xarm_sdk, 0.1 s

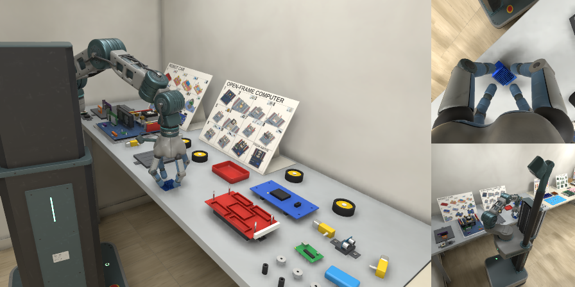R -246 -357 31, 0 0 -100, 26 -97 0, 50, tips 0 -34 158, 34 0 157, 0 34 158, -34 0 158. Base. Camera -1141 -43 558, 81 -44 -39, -45 -89 5
arm.set_servo_cartesian([-246.3, -357.3, 31.0, -179.9, 0.0, 14.8])
arm.set_gripper_position(263)
arm.move_thumb(0.0, -34.5, 157.5)
arm.move_index(33.8, 0.0, 157.3)
arm.move_middle(0.0, 34.2, 157.8)
arm.move_ring(-33.6, 0.0, 157.9)
base.move(0.0, 0.0, 0.0)

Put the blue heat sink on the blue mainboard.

arm.set_servo_cartesian([-246.4, -357.6, 23.7, -180.0, 0.2, 14.8])
arm.set_gripper_position(268)
arm.move_thumb(0.0, -34.7, 157.5)
arm.move_index(34.4, 0.0, 157.2)
arm.move_middle(0.0, 34.8, 157.7)
arm.move_ring(-34.3, 0.0, 157.8)
